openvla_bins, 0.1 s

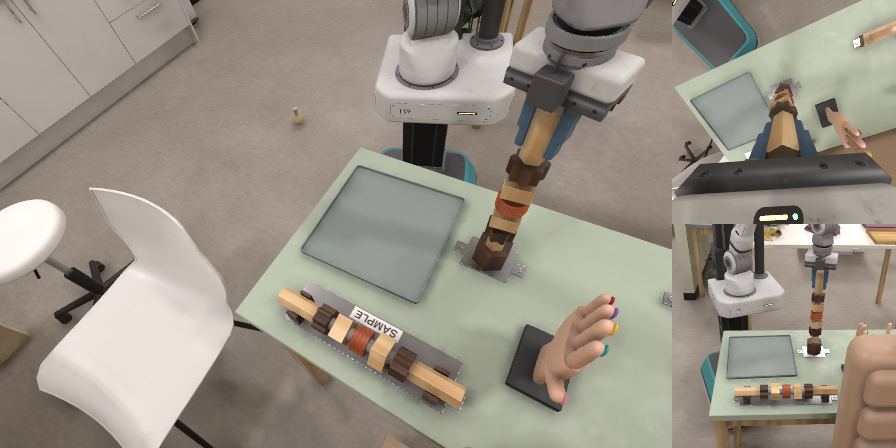R 257 -105 454, 14 57 81, 65 56 -51, 29. Camera 656, -14 -56 -82

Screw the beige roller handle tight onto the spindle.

128 128 128 135 153 165 0
